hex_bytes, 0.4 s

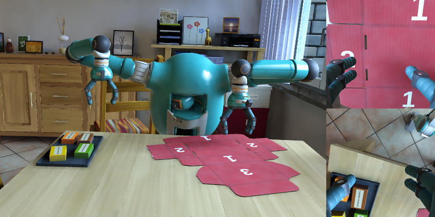R -249 286 1269, 0 100 -1, 95 1 32, 77, tips 0 -48 146, 12 46 147, -12 46 147. L 297 353 1130, 2 100 -7, -97 0 -22, 77, tips 0 48 146, 12 -46 147, -12 -46 147. Base. Camera 422, 1 24 97, 100 -3 0

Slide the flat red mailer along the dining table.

7AE83C8178017FF7415F880079A7FD8008768008008768008AD5CC8BB7F883B76A5F9800857800800798800800798800800800800
